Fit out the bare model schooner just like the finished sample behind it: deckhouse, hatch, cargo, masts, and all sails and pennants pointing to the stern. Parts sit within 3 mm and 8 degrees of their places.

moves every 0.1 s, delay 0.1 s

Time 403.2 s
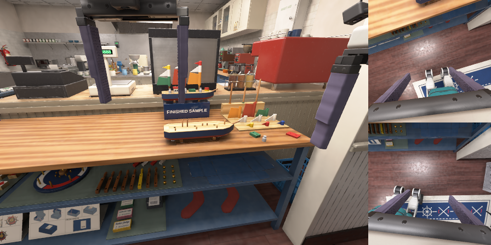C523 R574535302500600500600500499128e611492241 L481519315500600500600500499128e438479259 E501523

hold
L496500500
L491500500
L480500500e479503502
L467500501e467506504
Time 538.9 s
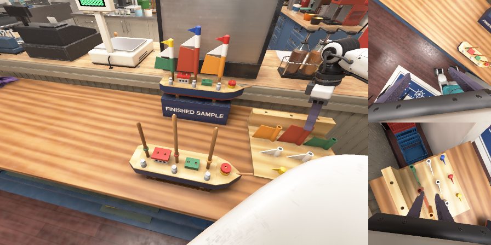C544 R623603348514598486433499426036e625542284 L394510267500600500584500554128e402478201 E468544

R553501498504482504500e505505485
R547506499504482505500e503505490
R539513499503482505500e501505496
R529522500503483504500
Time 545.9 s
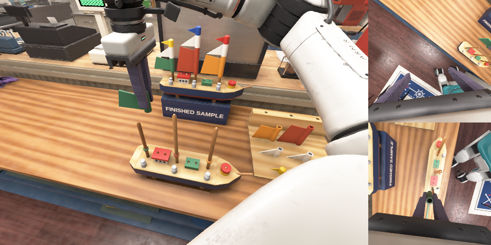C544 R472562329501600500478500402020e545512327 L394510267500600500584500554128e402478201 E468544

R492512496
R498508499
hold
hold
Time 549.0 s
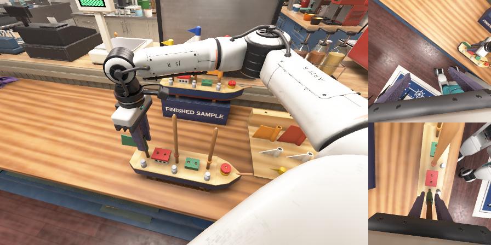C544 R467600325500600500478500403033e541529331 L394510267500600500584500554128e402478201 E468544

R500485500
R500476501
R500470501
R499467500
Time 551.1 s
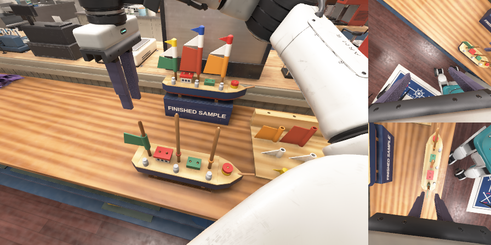C544 R467558325500600500477500403033e539509325 L394510267500600500584500554128e402478201 E468544

B481499558
R499500499 B479499565
L501499499 B479499568
B479499567
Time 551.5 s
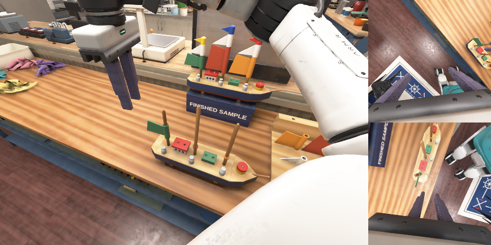C544 R466558325500600500478500403033e539509326 L394510267500600500584500554128e402478201 E468544

B481499561
B484499550
B488499537
R501500502 B493499522
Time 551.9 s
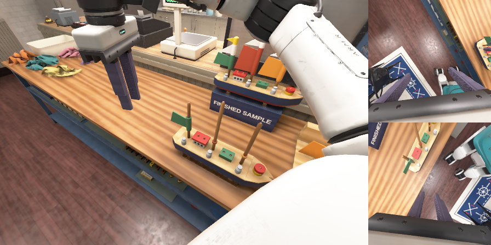C544 R466558325501600500477500403033e539509326 L394510267500600500584500554128e402478201 E468544

L500500502 B500500510
L500500503 B512500512
R500501501 B526501525
L497502502 B540502540
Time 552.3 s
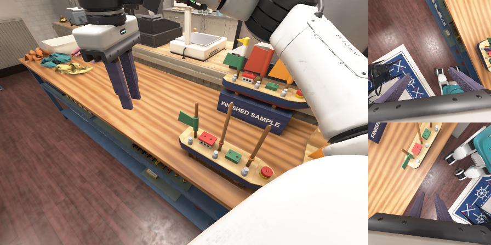C544 R466558326500600500477500403033e540509324 L394509267500600500584500554128e402478201 E468544

R497502501 B550502551
R497501500 L498501500 B556503558
B558503560
L500500499 B555503557
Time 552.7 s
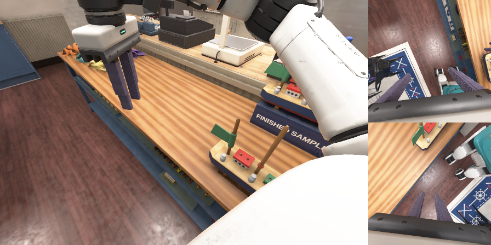C544 R466558325500600500477500403033e543509322 L394510267500600500584500554128e403478201 E468544

B549502550
B539502540
R501499499500500500500 B525501527
R502499499 B510501511
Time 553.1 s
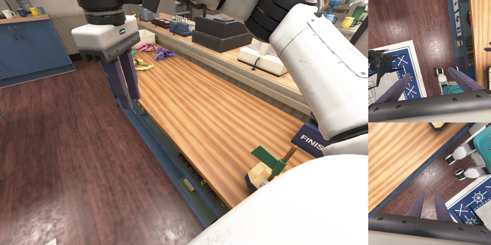C544 R466558325501600499477500403033e539509325 L394510267501600500584500554128e403478200 E468544

L503499499 B501500498
R503499499 B498500488
R501500501 B499500479
B500500470
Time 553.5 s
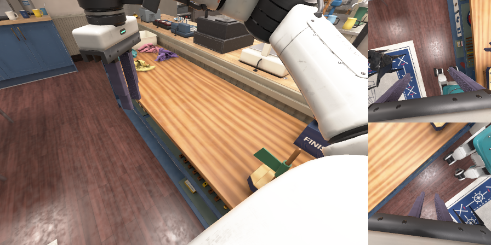C544 R467558326501600500477500403033e539509326 L394510267500600500584500554128e402478201 E468544

R500500501 L499500501 B501500462
B501500454
R501500500 B501500447
R501500500 L501500501 B500500441
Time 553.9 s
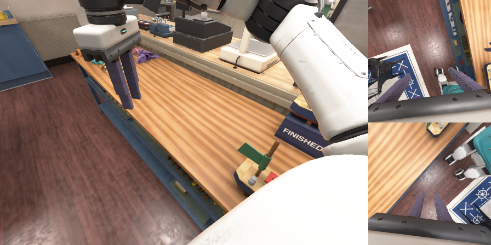C544 R467558326501600500477500403033e539509326 L394510267500600500584500554128e402478201 E468544

B500500435
B500500430
B500500425
B500500422
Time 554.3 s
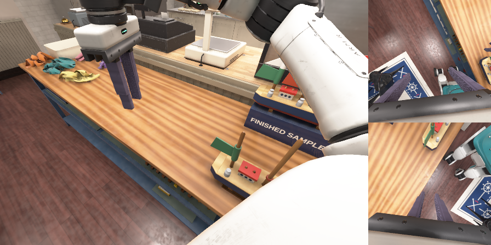C544 R467558326500600500477500403033e536509326 L394510267500600500584500554128e403478199 E468544

B500500420
R501500500 B500500420
B500500420
R500500500 L500500500 B500500420
